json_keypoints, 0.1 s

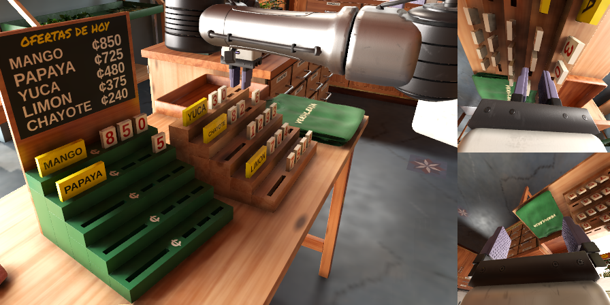R 359 -269 429, 0 0 -100, 0 100 0, 94. L 577 103 228, 0 0 -100, 92 39 0, 22. Camera -179 747 573, 68 -54 -49, -62 -78 1
{"right": {"points": [359.2, -269.2, 548.6, 359.2, -326.3, 428.7, 359.2, -212.3, 428.6]}, "left": {"points": [577.4, 102.4, 347.8, 596.6, 111.1, 227.8, 558.0, 94.8, 227.8]}}

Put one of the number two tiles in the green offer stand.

{"right": {"points": [359.0, -269.1, 548.5, 358.9, -326.1, 428.6, 359.0, -212.1, 428.5]}, "left": {"points": [578.4, 99.0, 338.8, 597.6, 107.7, 218.8, 559.0, 91.3, 218.8]}}
